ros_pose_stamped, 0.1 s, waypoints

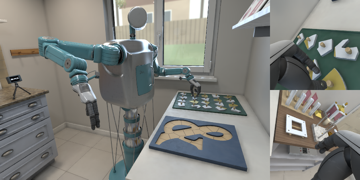R 191 -540 258, 0 0 -100, 88 -47 0, 96, tips 15 -12 123, 21 106 124, 4 106 125. L 360 452 79, 0 0 -100, -97 24 0, 9, tips 15 -30 124, 15 -64 125, 6 -43 74. Base. Camera 635 -908 527, -52 80 -28, 84 54 -4
right_pose: {position: {x: 0.1910, y: -0.5395, z: 0.2582}, orientation: {x: -0.858, y: -0.514, z: 0.001, w: 0.002}}
right_gripper: {position: 0.0960}
right_thumb: {thumb_x: 0.0150, thumb_y: -0.0120, thumb_z: 0.1231}
right_index: {index_x: 0.0212, index_y: 0.1056, index_z: 0.1242}
right_middle: {middle_x: 0.0040, middle_y: 0.1063, middle_z: 0.1253}
left_pose: {position: {x: 0.3602, y: 0.4523, z: 0.0791}, orientation: {x: 0.617, y: -0.787, z: 0.001, w: 0.002}}
left_gripper: {position: 0.0090}
left_thumb: {thumb_x: 0.0152, thumb_y: -0.0296, thumb_z: 0.1245}
left_index: {index_x: 0.0154, index_y: -0.0637, index_z: 0.1253}
left_middle: {middle_x: 0.0064, middle_y: -0.0435, middle_z: 0.0741}
base: {forward: 0.0000, left: 0.0000, turn_left: 0.000}

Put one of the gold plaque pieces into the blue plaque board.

right_pose: {position: {x: 0.1920, y: -0.5401, z: 0.2590}, orientation: {x: -0.855, y: -0.519, z: -0.001, w: -0.002}}
left_pose: {position: {x: 0.3581, y: 0.4549, z: 0.0722}, orientation: {x: 0.615, y: -0.788, z: 0.001, w: 0.001}}
left_gripper: {position: 0.0084}
left_thumb: {thumb_x: 0.0155, thumb_y: -0.0300, thumb_z: 0.1242}
left_index: {index_x: 0.0160, index_y: -0.0638, index_z: 0.1248}
left_middle: {middle_x: 0.0064, middle_y: -0.0434, middle_z: 0.0742}
base: {forward: 0.0001, left: 0.0001, turn_left: 0.000}
